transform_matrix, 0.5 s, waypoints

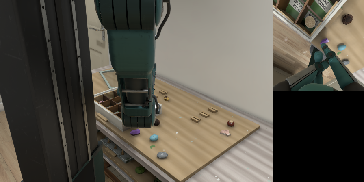R -124 432 117, -6 6 -100, 95 -31 -8, 34, tips 0 40 130, 15 9 162, 15 -9 108. Base. Camera 270 -436 694, -34 83 -45, 93 38 -1
matrix: 0.316 0.947 -0.063 -0.124 0.948 -0.313 0.056 0.432 0.033 -0.077 -0.996 0.117; gripper: 0.034; thumb: 0.000 0.040 0.130; index: 0.015 0.009 0.162; middle: 0.015 -0.009 0.108
base: 0.000 0.000 0.000

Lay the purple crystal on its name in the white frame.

matrix: -0.238 0.970 0.039 -0.117 0.971 0.237 0.044 0.429 0.034 0.048 -0.998 0.118; gripper: 0.033; thumb: 0.000 0.035 0.136; index: 0.016 0.008 0.162; middle: 0.018 -0.011 0.099
